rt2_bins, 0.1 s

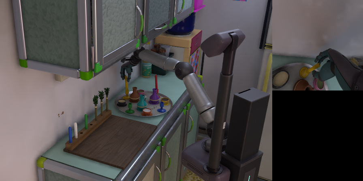R 788 52 140, 0 0 -100, 100 -1 0, 28, tips 15 25 124, 24 68 126, 7 68 126, -10 40 65, -22 40 59. Base. Camera -867 1236 976, 72 -55 -41, -60 -80 3

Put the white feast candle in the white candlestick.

0 128 128 129 128 128 128 181 128 128 128 128 128 128 128 128 128 128 128 128 129 127 129 128 128 128
